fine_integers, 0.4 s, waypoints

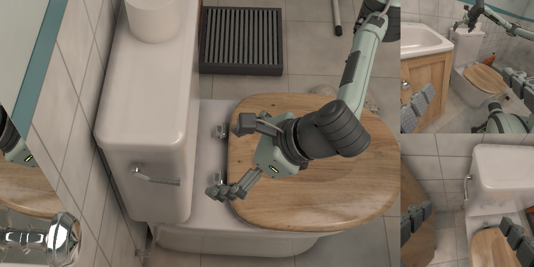R 522 -570 862, 32 -59 -74, -88 -48 0, 116. L 481 51 929, -4 -96 -27, -91 -8 42, 116. Camera 812 -266 1595, -34 -42 -84, -75 66 -3
52229,-56957,86160,22625,-13491,8654,11600,48149,5122,92879,15923,-10524,7455,11600

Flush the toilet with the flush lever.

done
